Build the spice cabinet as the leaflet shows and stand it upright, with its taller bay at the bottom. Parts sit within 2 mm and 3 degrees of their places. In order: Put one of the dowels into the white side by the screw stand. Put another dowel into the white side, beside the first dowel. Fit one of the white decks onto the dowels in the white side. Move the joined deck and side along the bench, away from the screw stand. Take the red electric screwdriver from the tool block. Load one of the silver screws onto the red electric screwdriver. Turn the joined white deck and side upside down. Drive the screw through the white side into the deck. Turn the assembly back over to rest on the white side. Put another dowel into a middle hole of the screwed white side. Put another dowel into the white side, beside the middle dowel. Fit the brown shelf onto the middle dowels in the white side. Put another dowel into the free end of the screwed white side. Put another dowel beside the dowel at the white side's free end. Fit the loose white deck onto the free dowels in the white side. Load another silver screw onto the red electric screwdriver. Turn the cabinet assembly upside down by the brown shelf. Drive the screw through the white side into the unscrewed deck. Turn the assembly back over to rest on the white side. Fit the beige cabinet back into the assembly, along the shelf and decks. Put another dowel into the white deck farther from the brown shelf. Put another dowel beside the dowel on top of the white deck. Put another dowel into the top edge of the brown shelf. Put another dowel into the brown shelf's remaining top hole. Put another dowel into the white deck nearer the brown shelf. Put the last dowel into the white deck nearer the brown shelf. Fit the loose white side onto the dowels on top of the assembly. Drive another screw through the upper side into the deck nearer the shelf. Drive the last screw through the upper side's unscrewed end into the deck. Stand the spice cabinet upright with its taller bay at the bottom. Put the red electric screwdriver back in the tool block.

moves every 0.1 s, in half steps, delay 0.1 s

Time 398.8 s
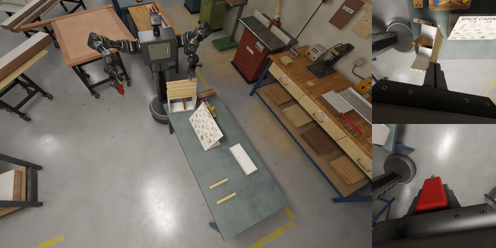C561 R364767477500600499453499412042e331691530 L516764510495600499518499402002e542685571

L482484497500500494500
L485488500
hold
hold
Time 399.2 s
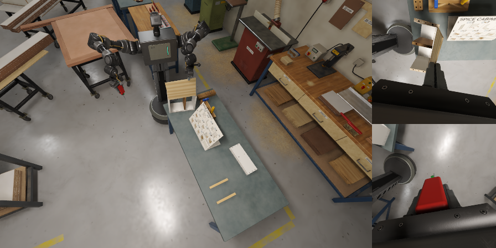C561 R364767477500600499453499412042e331691530 L513762510499600499518499402002e538683570

hold
hold
hold
hold
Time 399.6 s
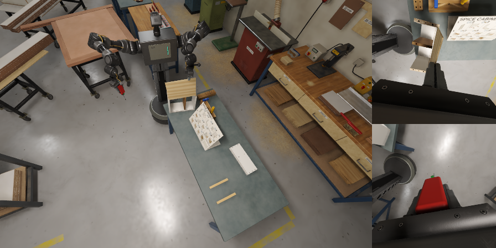C561 R364767477500600499453499412042e331691530 L514762510498600499518499402002e538683570

L496498501
hold
hold
hold
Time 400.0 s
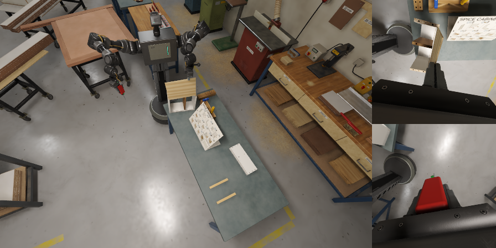C561 R364767477500600499453499412042e331691530 L513762510499600499518499402002e537683570

L499502496498500506500
L500504494498502506500
L503506495498502508500
L509508498498502508500
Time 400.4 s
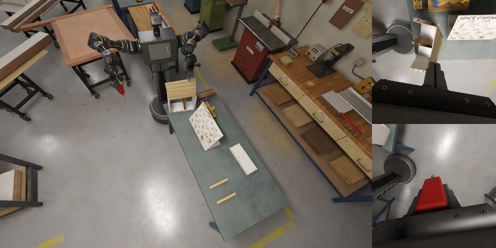C561 R364767477500600499453499412042e331691530 L514763509497600499517499401002e538684570

L510508501498500508500
hold
L501502504499498504500
L498500508499496504500
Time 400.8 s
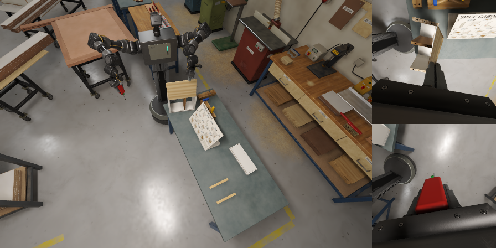C561 R364767477500600499453499412042e331691530 L515764509495600498516499401002e541685570

L497500510
L497500510499494504500
L498500508499494504500
L498500506
